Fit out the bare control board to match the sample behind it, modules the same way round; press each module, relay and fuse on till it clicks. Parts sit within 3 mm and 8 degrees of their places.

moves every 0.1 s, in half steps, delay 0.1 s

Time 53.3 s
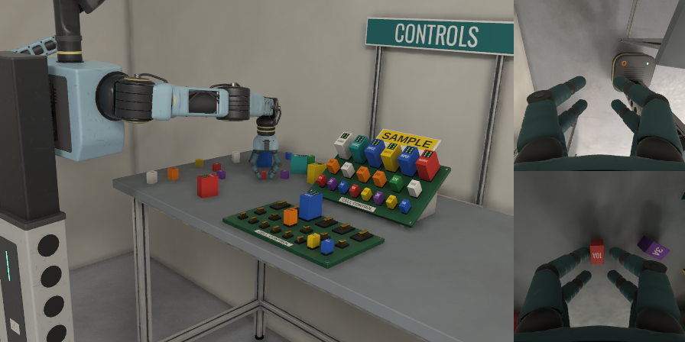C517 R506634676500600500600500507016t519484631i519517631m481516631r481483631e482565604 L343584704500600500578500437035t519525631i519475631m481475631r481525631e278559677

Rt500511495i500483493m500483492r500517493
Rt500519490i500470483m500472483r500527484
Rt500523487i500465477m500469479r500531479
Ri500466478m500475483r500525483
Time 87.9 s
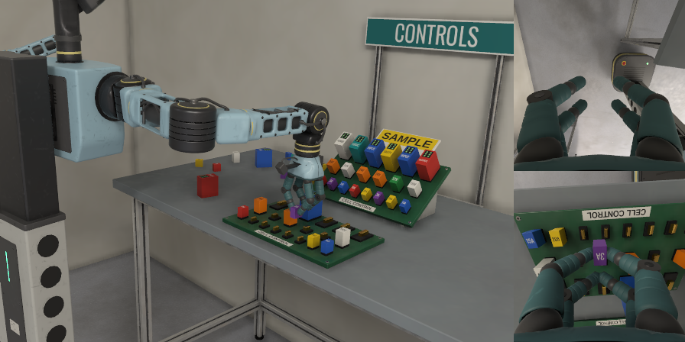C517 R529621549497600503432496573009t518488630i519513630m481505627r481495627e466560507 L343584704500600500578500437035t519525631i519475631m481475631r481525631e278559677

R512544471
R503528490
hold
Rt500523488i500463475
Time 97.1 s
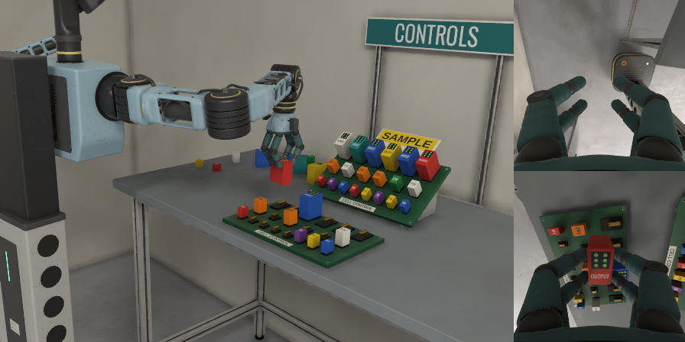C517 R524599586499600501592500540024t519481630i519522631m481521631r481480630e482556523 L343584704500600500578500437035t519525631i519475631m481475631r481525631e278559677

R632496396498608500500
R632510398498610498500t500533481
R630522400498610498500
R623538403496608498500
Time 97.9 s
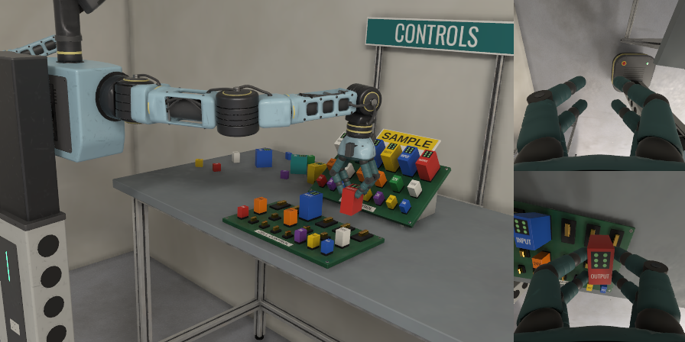C517 R561610557498600501577502437024t519481630i519522631m481521631r481480630e489557534 L344584704500600500578500437035t519525631i519475631m481475631r481525631e278559677

R523544479497522496500
R507528491
R501512496
hold
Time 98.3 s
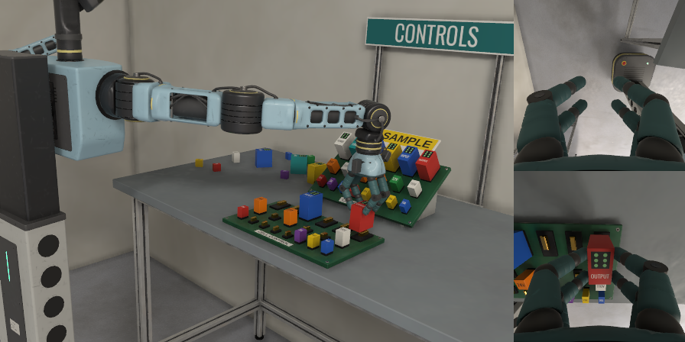C517 R564616555499600499571500429024t519481630i519522631m481521631r481480630e490557537 L344584704500600500578500437035t519525631i519475631m481475631r481525631e278559677

hold
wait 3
R496496501
hold
hold
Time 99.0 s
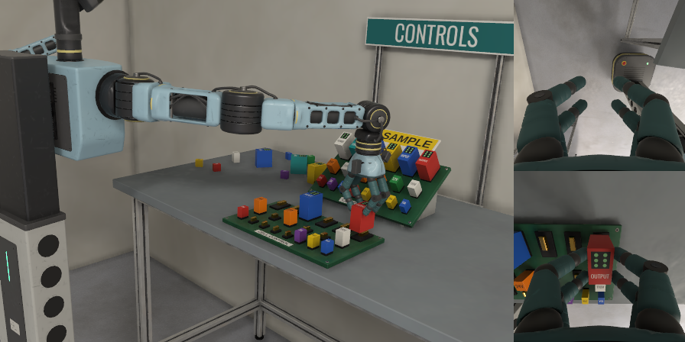C517 R564616555500600499571500430024t519481630i519522631m481521631r481480630e490557536 L344584704500600500578500437035t519525631i519475631m481475631r481525631e278559677

hold
R498500498500500498500
R498502498499500496500
R499506496
R498506498t499532482i501450462m501452464r501546467
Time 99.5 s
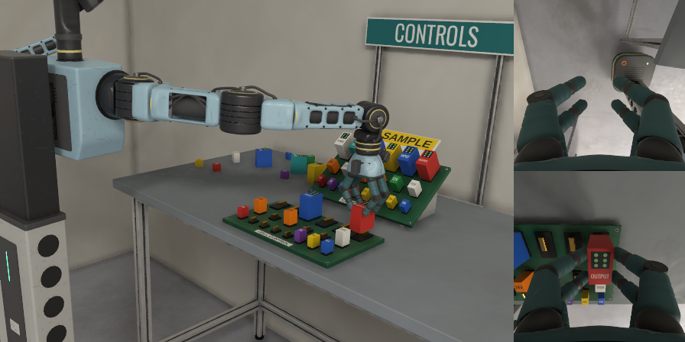C517 R564617555501600499571498429024t519481630i519522631m481521631r481480630e489557535 L344584704500600500578500437035t519525631i519475631m481475631r481525631e278559677

R498512498
R498518500
R498524500
R496528499500500500500
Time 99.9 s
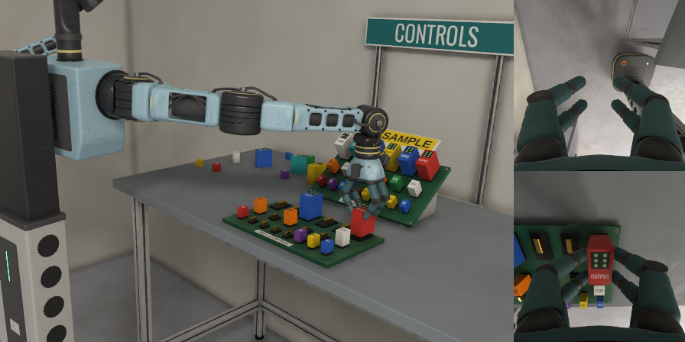C517 R564620554502600498571497429024t518481630i519522631m481521631r481480630e490558536 L343584704500600500578500437035t519525631i519475631m481475631r481525631e278559677

R496524499
hold
Rt501533480i500451464m500453465r500546466
hold
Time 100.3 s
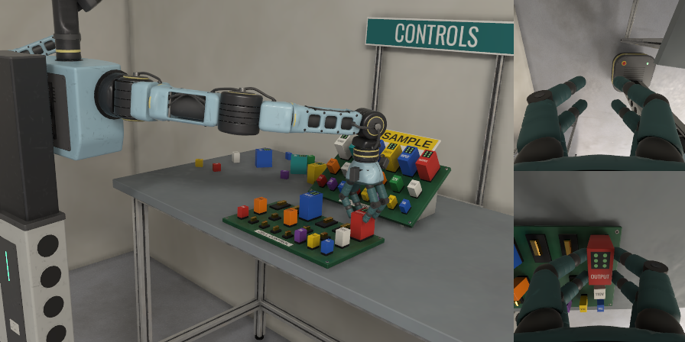C517 R564621554503600498571497429024t519481630i519522631m481521631r481480630e490558536 L343584704500600500578500437035t519525631i519475631m481475631r481525631e279559677

hold
R498508500t500518492i500470486m500472487r500527487
R498504500t499500500i500499500m500499500r500499500
R498502500t499498500i500502500m500502500r500498500
R498498500t500496500i500503500m500503500r500496500
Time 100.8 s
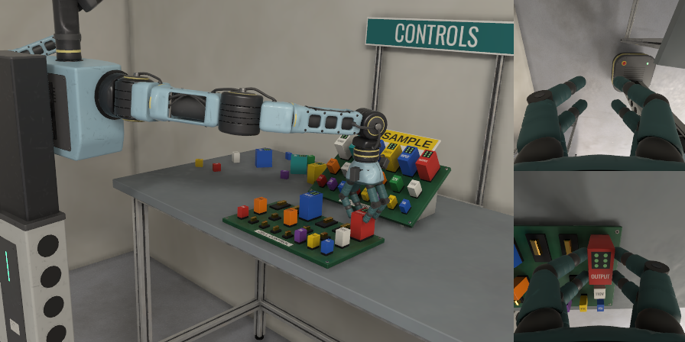C517 R564621555502600498571497429028t518480630i519524631m481523631r481478630e490558536 L343584704500600500578500437035t519525631i519475631m481475631r481525631e279559677

R498482500t500497500
R494462501
R479434507
R458416515t500499501
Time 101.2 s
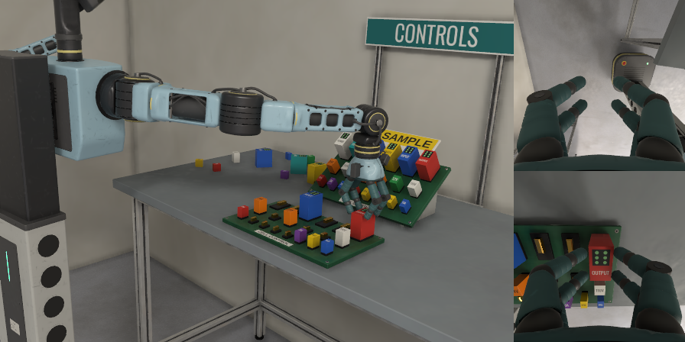C517 R563616555502600498571498429033t518477630i519526631m481525631r481476630e489557534 L344584704500600500578500437035t519525631i519475631m481475631r481525631e278559677

R428404525t500498501r500499501
R401400536m500501500r500498501
R382404543502500502500t500498500
R371412548501500504500
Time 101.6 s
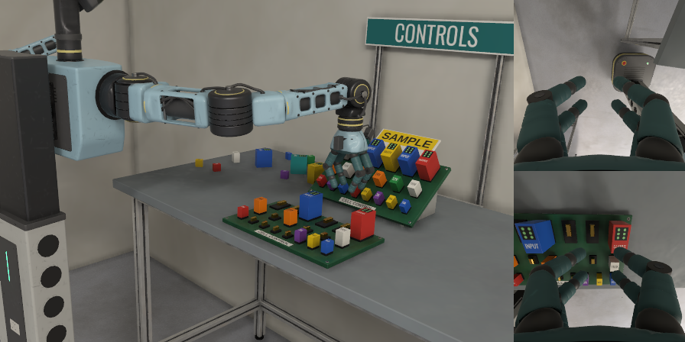C517 R546597562503600499571497430035t518475631i519526631m481526631r481474631e482555523 L343584704500600500578500437035t519525631i519475631m481475631r481525631e278559677

R364422551
R360432553
R356446556e477506473
R352460556501500506500e482508480
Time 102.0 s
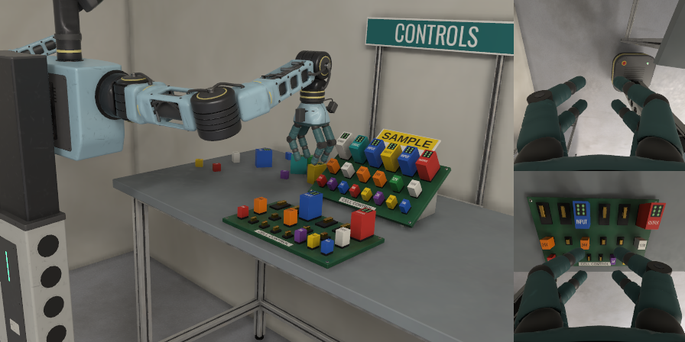C517 R523586572503600499571497430036t518474631i519526631m481526631r481474631e476555516 L343584704500600500578500437035t519525631i519475631m481475631r481525631e279559677

R354474556e488508484
R358486552e493504491
R375496546e499502496
R396500539e502500500
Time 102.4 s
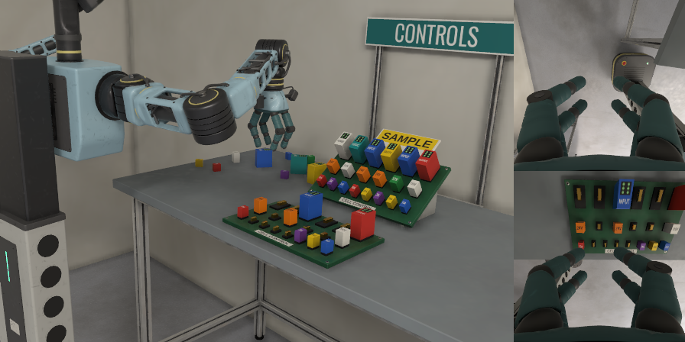C517 R502584580502600499571498430036t518474631i519526631m481526631r481474631e475556514 L343584704500600500578500437035t519525631i519475631m481475631r481525631e279559677

R422500528501500504500e504500502
R445500519e504500502
R468500510e504500501
Re502500500
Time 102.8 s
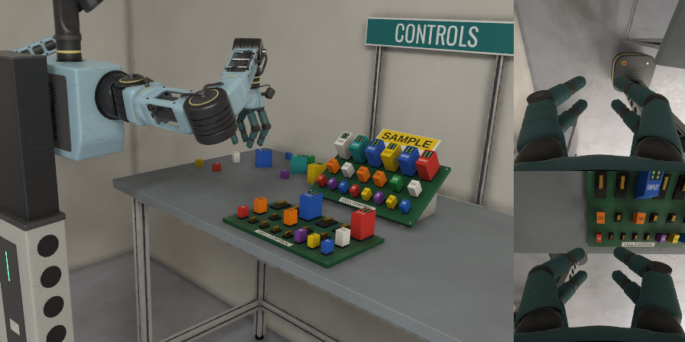C517 R492584585501600499571499429036t518474631i519526631m481526631r481474631e475556515 L343584704500600500578500437035t519525631i519475631m481475631r481525631e279559677

hold
hold
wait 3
R500500498
hold
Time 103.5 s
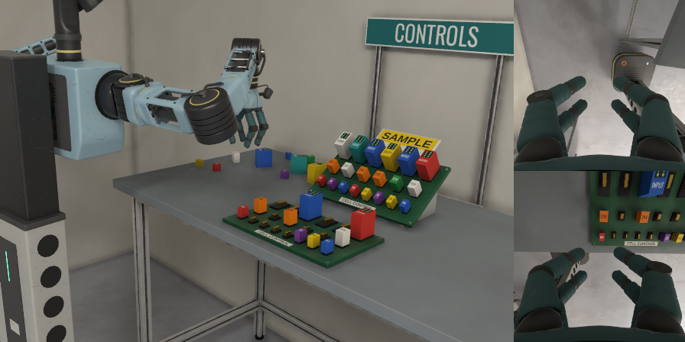C517 R491584585500600500571500430036t518474631i519526631m481526631r481474631e475556515 L343584704500600500578500437035t519525631i519475631m481475631r481525631e279559677

hold
R498500498
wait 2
B500496496
B499485483
B497470467
B494457453
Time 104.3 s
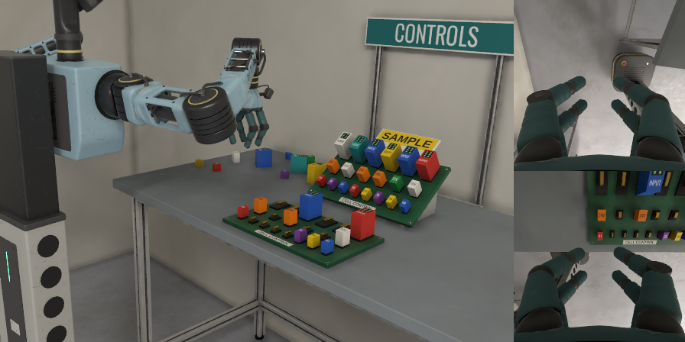C517 R493583579501600499569499427036t518474631i519526631m481526631r481474631e476556506 L349585704501600499576499435035t519525631i519475631m481475631r481525631e287559677

B493450445
B494449445
B495456452
B496468464
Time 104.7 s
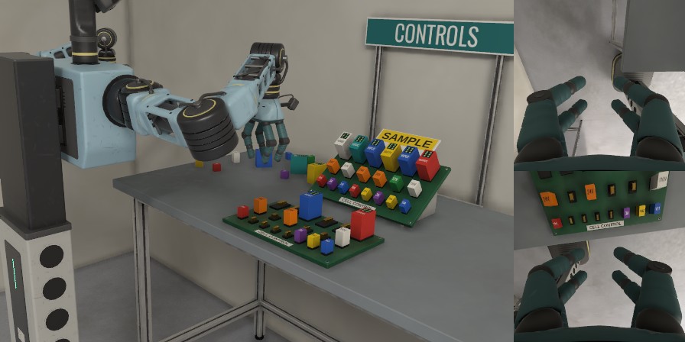C517 R506585542500600500556500417036t518474631i519526631m481526631r481474631e476556475 L383584687500600500565500424035t519525631i519475631m481475631r481525631e316559673

B498483481
B501495491
B505502487
B509503474
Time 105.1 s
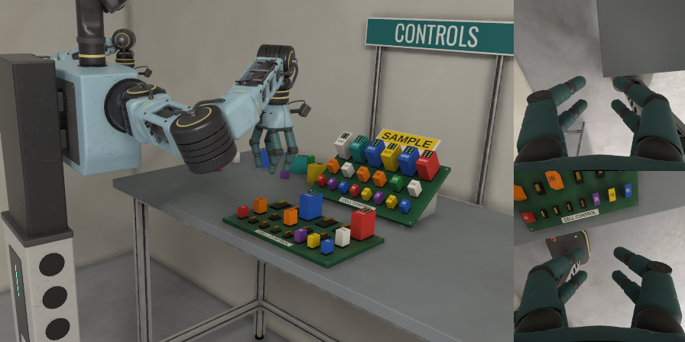C517 R507584531500600500552500414036t518474631i519526631m481526631r481474631e475556468 L393584683500600500560500420035t519525631i519475631m481475631r481525631e324559674

B513502462
B517501451
B521502441
B524502433
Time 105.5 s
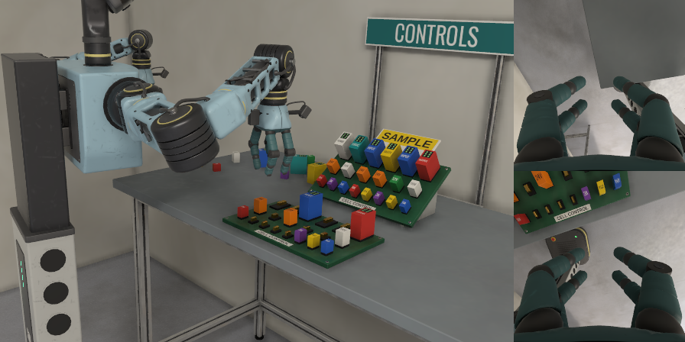C517 R507584522500600500541500409036t518474631i519526631m481526631r481474631e465556462 L412584686500600500550500413035t519525631i519475631m481475631r481525631e346559687

B525502427
B526502423
B527503421
B528503422
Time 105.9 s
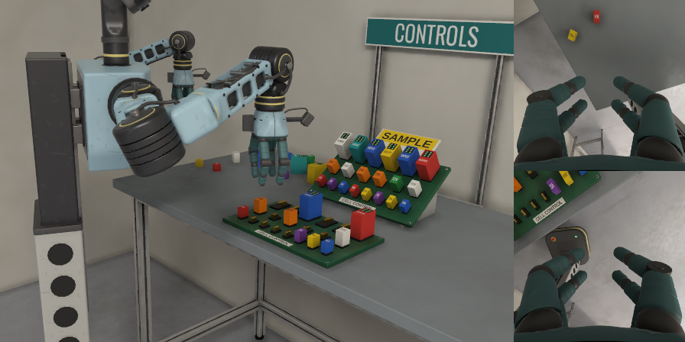C517 R503584505500600500520500402036t518474631i519526631m481526631r481474631e449556454 L446584686500600500530500405035t519525631i519475631m481475631r481525631e383559701

B527502424
B525502429
B522502435
B519502444
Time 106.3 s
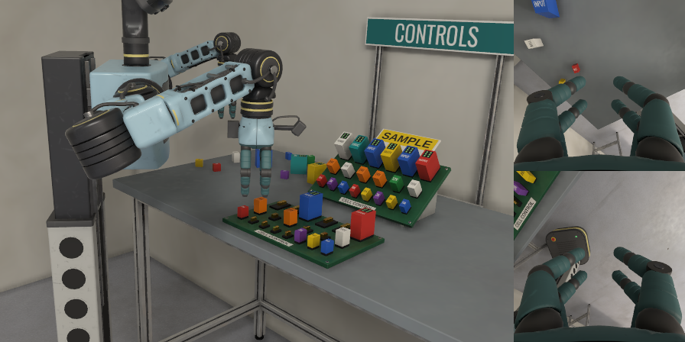C517 R497584488500600500498500400036t518474631i519526631m481526631r481474631e433556451 L481584678500600500508500400035t519525631i519475631m481475631r481525631e420559706

B516501454
B512501465
B508501477
hold
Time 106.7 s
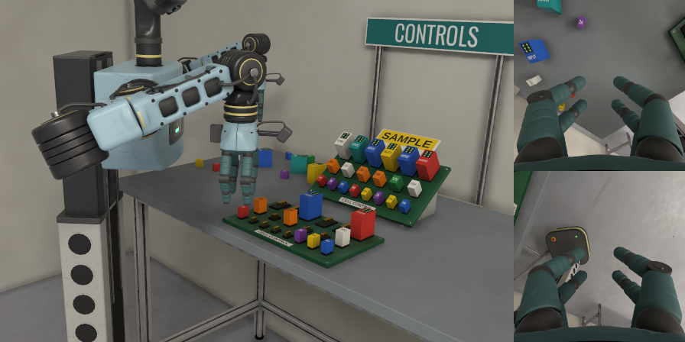C517 R491584479500600500485500401036t518474631i519526631m481526631r481474631e424556451 L499584669500600500496500400035t519525631i519475631m481475631r481525631e439559705

hold
hold
hold
hold
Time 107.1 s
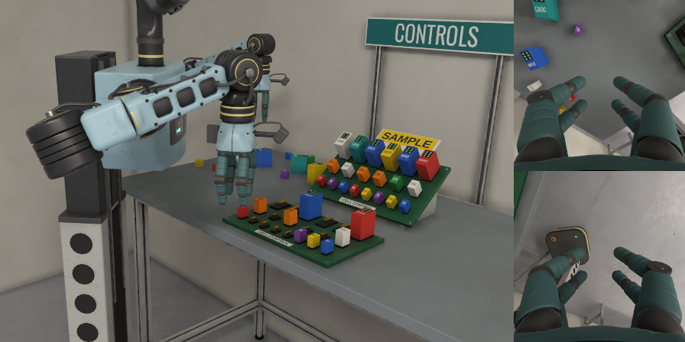C517 R490584479500600500485500401036t518474631i519526631m481526631r481474631e424556451 L500584669500600500495500400035t519525631i519475631m481475631r481525631e440559705

hold
hold
hold
L492500515500498500500
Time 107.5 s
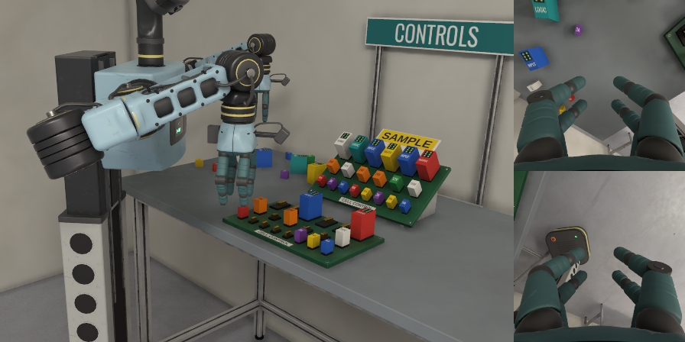C517 R490584479500600500485500401036t518474631i519526631m481526631r481474631e424556451 L500584669500600500495500400035t519525631i519475631m481475631r481525631e440559705

L485500534500492500500
L476500563500470500500e450514496
L467500586500448500500e435508492
L460504604500424500500e417492487
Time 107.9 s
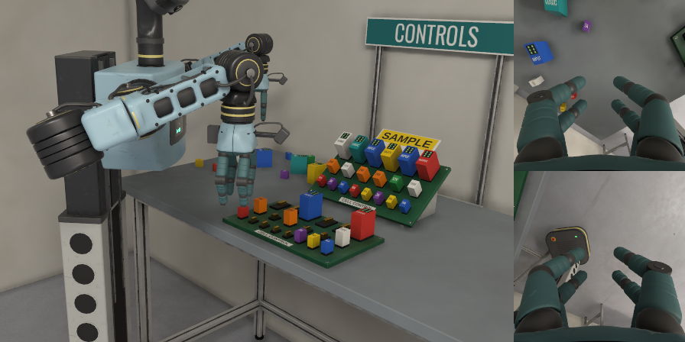C517 R490584479500600500485500401036t518474631i519526631m481526631r481474631e424556451 L497584678500600499509499400035t519525631i519475631m481475631r481525631e433561705

L457510611502408500500e411474483
Re500500500 L457528613502398500500e410454476
L460544610502392500500e417444471
L462564606504390501500e433452473
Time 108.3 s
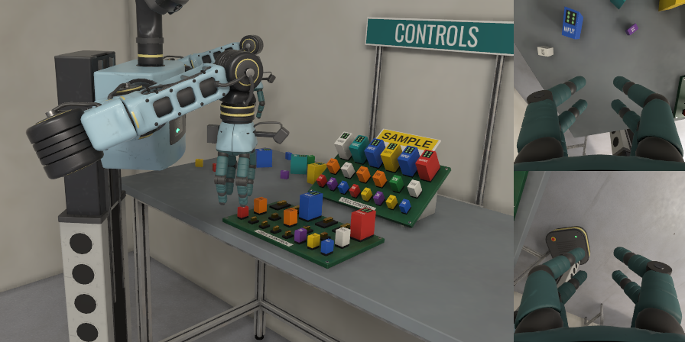C517 R490584479500600500485500401036t518474631i519526631m481526631r481474631e424556451 L491589697500600498562499421035t519525631i519475631m481475631r481525631e418555701

L463576600504388501500
L466586594504388501500
L466592588502390500500
L469594581502394498500e485502492
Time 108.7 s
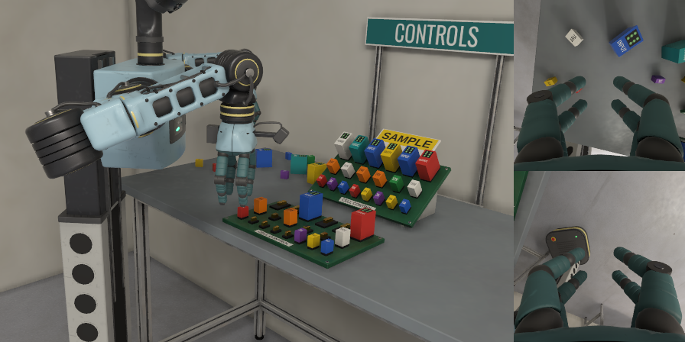C517 R490584479500600500485500401036t518474631i519526631m481526631r481474631e424556451 L485603713499600499597500476035t519525631i519475631m481475631r481525631e411551698

L473594571502400498500
L476590559504418501500
L482582546504442501500
L488566531502466500500
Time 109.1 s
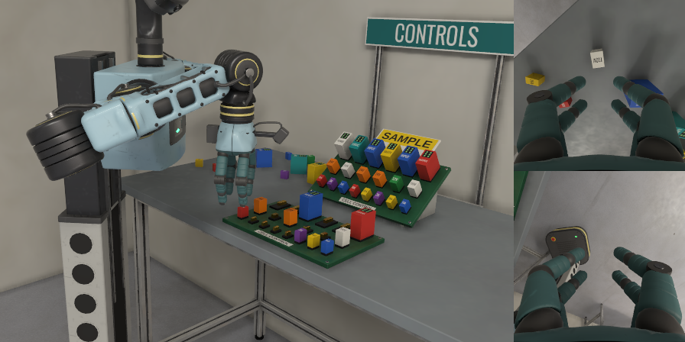C517 R490584479500600500485500401036t518474631i519526631m481526631r481474631e425556451 L481620725499600500596501529035t519525631i519475631m481475631r481525631e411551698

L494548515
L497528506
hold
hold
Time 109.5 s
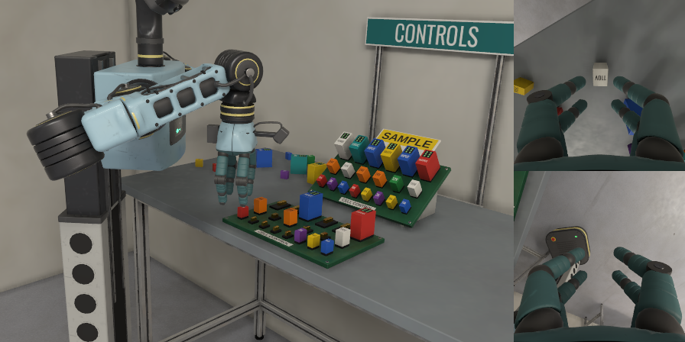C517 R490584479500600500485500401036t518474631i519526631m481526631r481474631e425556451 L481625727500600500594501533035t519525631i519475631m481475631r481525631e412551699

hold
hold
hold
L500500498
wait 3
L502516496
